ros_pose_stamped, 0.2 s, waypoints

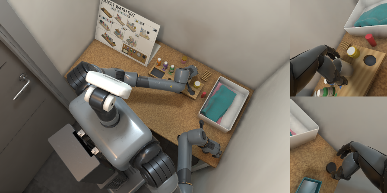R 401 -316 65, -1 0 -100, 46 -89 0, 56, tips 16 10 124, 27 83 125, 6 83 125, -16 83 121. L 613 66 79, 2 21 -98, -100 9 0, 73, tips 16 -1 124, 28 -90 125, 6 -91 125, -16 -87 122. Base. Camera -6 -244 1408, 24 27 -93, 76 -66 0
right_pose: {position: {x: 0.4012, y: -0.3163, z: 0.0647}, orientation: {x: -0.972, y: -0.235, z: 0.002, w: 0.002}}
right_gripper: {position: 0.0563}
right_thumb: {thumb_x: 0.0164, thumb_y: 0.0101, thumb_z: 0.1237}
right_index: {index_x: 0.0268, index_y: 0.0827, index_z: 0.1250}
right_middle: {middle_x: 0.0056, middle_y: 0.0830, middle_z: 0.1245}
right_ring: {ring_x: -0.0158, ring_y: 0.0829, ring_z: 0.1206}
left_pose: {position: {x: 0.6126, y: 0.0665, z: 0.0792}, orientation: {x: -0.673, y: 0.733, z: 0.070, w: 0.076}}
left_gripper: {position: 0.0732}
left_thumb: {thumb_x: 0.0163, thumb_y: -0.0008, thumb_z: 0.1238}
left_index: {index_x: 0.0275, index_y: -0.0904, index_z: 0.1245}
left_middle: {middle_x: 0.0056, middle_y: -0.0907, middle_z: 0.1249}
left_ring: {ring_x: -0.0162, ring_y: -0.0869, ring_z: 0.1216}
base: {forward: 0.0000, left: 0.0000, turn_left: 0.000}

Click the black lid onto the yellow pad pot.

right_pose: {position: {x: 0.4007, y: -0.3157, z: 0.0625}, orientation: {x: -0.970, y: -0.241, z: 0.003, w: -0.002}}
right_gripper: {position: 0.0569}
right_thumb: {thumb_x: 0.0166, thumb_y: 0.0100, thumb_z: 0.1237}
right_index: {index_x: 0.0269, index_y: 0.0834, index_z: 0.1248}
right_middle: {middle_x: 0.0056, middle_y: 0.0828, middle_z: 0.1246}
right_ring: {ring_x: -0.0157, ring_y: 0.0826, ring_z: 0.1206}
left_pose: {position: {x: 0.6128, y: 0.0662, z: 0.0901}, orientation: {x: -0.672, y: 0.733, z: 0.070, w: 0.076}}
left_gripper: {position: 0.0735}
left_thumb: {thumb_x: 0.0163, thumb_y: -0.0017, thumb_z: 0.1238}
left_index: {index_x: 0.0274, index_y: -0.0909, index_z: 0.1245}
left_middle: {middle_x: 0.0056, middle_y: -0.0908, middle_z: 0.1248}
left_ring: {ring_x: -0.0163, ring_y: -0.0916, ring_z: 0.1215}
